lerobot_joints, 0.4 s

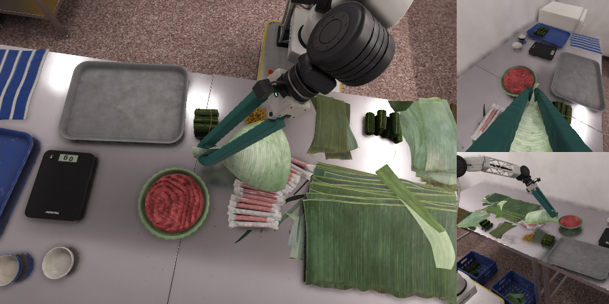R joints 15 18 98 143 -47 75, 869 -408 168, 22 -52 -83, -93 -38 -1, 2. Torso joints 165. Camera 1057 -339 789, -31 -2 -95, -15 99 2
{"j1.pos": 15.1, "j2.pos": 18.1, "j3.pos": 98.3, "j4.pos": 142.8, "j5.pos": -47.3, "j6.pos": 74.5, "grip.pos": 1, "t1.pos": 164.8}

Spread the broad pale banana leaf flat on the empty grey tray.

{"j1.pos": 22.0, "j2.pos": 18.4, "j3.pos": 98.0, "j4.pos": 142.5, "j5.pos": -45.7, "j6.pos": 71.8, "grip.pos": 0, "t1.pos": 164.8}
